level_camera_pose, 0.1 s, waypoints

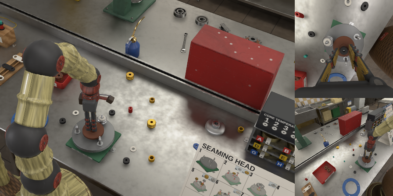R -163 1343 1089, -1 100 0, -10 0 -100, 37. Base. Camera 1467, 4 73 68, 100 -5 0
R459836522499600500490500400037 B500500500

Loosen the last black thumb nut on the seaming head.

R459836522499600500441500419037 B501500500
